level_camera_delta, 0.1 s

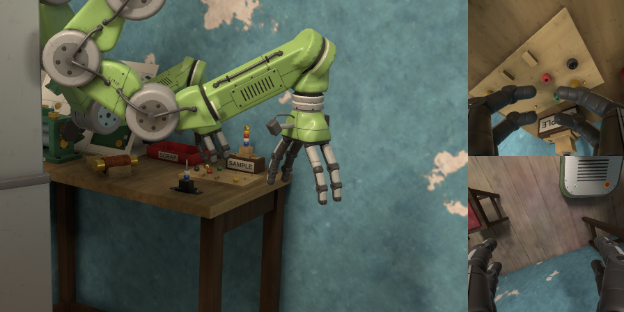R 146 414 1432, 0 100 0, -60 0 80, 126, tips 18 -74 147, 18 74 147, -18 74 147, -18 -74 147. L -31 532 2056, 27 96 11, -39 1 92, 22, tips 18 19 131, 18 -19 131, -18 -18 131, -18 19 130. Base. Camera 1395, 1 24 97, 100 -3 0

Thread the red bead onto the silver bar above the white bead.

R500500500 L498515499500500500501t500500500i500499500m500500500r500500500 B500500500
